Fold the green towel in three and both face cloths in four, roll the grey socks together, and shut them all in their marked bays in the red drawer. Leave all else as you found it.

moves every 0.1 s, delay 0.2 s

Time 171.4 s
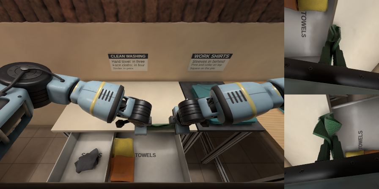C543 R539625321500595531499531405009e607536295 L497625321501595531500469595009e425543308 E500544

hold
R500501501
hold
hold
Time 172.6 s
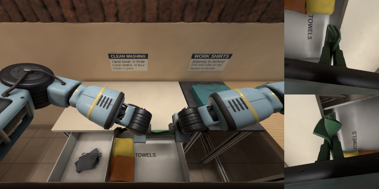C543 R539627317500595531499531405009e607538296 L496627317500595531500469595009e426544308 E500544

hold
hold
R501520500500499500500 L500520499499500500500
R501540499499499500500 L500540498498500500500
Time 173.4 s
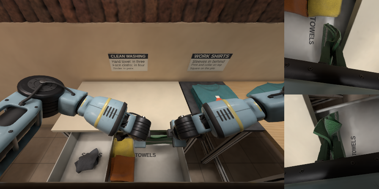C543 R539643316500596528500528404009e605547297 L496643316500596528500472596009e427554307 E500544

R501539486497499500500 L500538486497500500500
R501531481497500500500 L500531481497500499500e506520495
R500526478497500500500 L500526478497499500500
R500525477496500500500 L500525476496499500500
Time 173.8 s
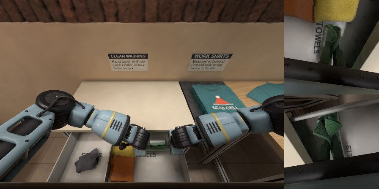C543 R539661311500597524500524403009e602563296 L496661311500597524500476597009e431568305 E500544

R500523477495500500500e500521493 L500523477495500500500
R500520479495500500500e503523490 L500520480495500500500
R501519481496499500500 L500518481495500500500
R501518482496499500515 L500517481495500500515
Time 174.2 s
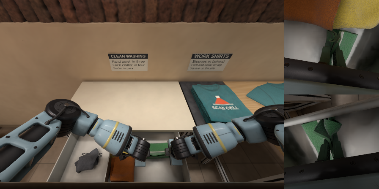C543 R539671301500598518500518402009e602572293 L496671301500598518500482598009e433575302 E500544

R500511485495500500500 L499510485495500500500
R500503490494500500539 L499503490495500500530
R500500492494500500500 L499500493495500500500
R501500493495500499500 L500500494496499500500
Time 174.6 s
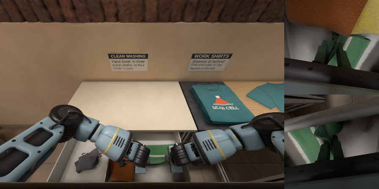C543 R539675296500599513500513401009e602576292 L496675295500599512500488599031e433579301 E500544

R501501495496500499500 L500500497497499500500
hold
R499499500 L500500500
hold
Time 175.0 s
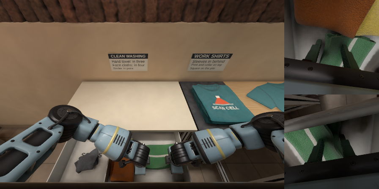C543 R539676293500600507500507400048e602575292 L496675293500600507499493600049e432579301 E500544

hold
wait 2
R500482499497500500500 L500482499497501500500e497486506
R500463498494500501500 L499463499494501500500e493474510
R499454498492500501500 L499454500493500500500
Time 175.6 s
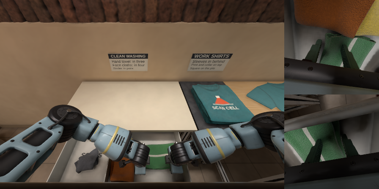C543 R539675293500600507500507400048e601575292 L496675293500600507499493600049e432579301 E500544

R499457495491500500494 L496456498492500501500
R496463490491500500500 L485458500494501501500
R493472483491500500492 L473460502497501500500
R490482477491500500500e494492506 L462464504e459469498
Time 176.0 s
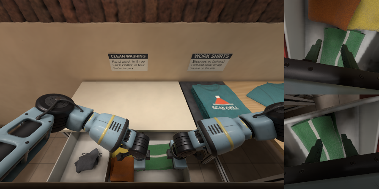C543 R538656292500600495500495400042e606562294 L495655293500600496500504600049e425564305 E500544

R488488474491500500492 L455468505500500500500e454469493
R488491473492500500500 L453471506501500500500e452471488
R488492473492500500491 L453471506
R488492473491500500500 L453470506501500501500
